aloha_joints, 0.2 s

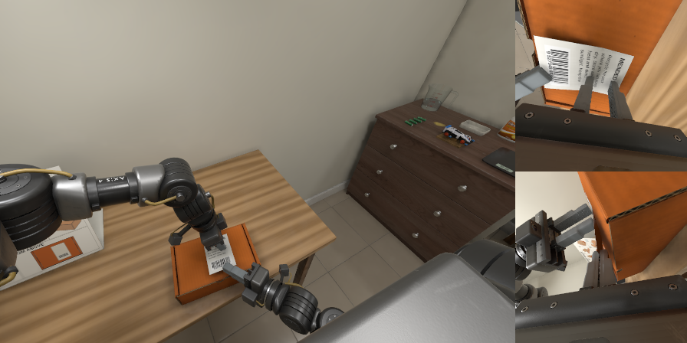R joints -29 -1 -9 122 -27 -13 -86, 378 -60 88, 81 56 -15, -19 1 -98, 0. L joints 86 -3 -108 86 -60 0 85, 463 -65 88, -4 -20 -98, 100 -7 -3, 25. Torso joints 793. Base. Head -25 44. Camera 125 -34 693, 66 -30 -69, -42 -91 0
[1.498, -0.046, -1.883, 1.507, -1.054, -0.004, 1.487, 0.22, -0.506, -0.010, -0.150, 2.122, -0.473, -0.230, -1.504, 0.00, 0.793, 0.000, 0.000, 0.000, -0.429, 0.764]

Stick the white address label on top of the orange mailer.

[1.490, -0.041, -1.892, 1.531, -1.039, -0.057, 1.494, 0.22, -0.505, -0.009, -0.150, 2.133, -0.474, -0.239, -1.498, 0.12, 0.792, 0.000, 0.000, 0.000, -0.428, 0.764]
